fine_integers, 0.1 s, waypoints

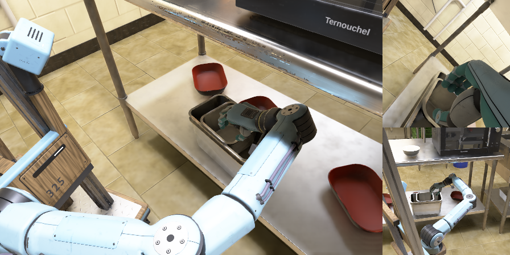R 673 428 247, -35 23 -91, -89 23 40, 40, tips 15 19 124, 21 74 125, 4 74 125, -12 74 121, -27 76 109. Camera 871 -132 866, -36 61 -71, 90 42 -10
67268,42817,24670,17568,-23500,-6117,4022,1492,1887,12377,2071,7440,12505,371,7379,12513,-1241,7432,12128,-2734,7631,10939

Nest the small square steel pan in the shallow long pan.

65348,39139,26877,17542,-23440,-6225,4061,1486,1798,12381,2068,7445,12502,349,7428,12510,-1238,7438,12125,-2740,7646,10939
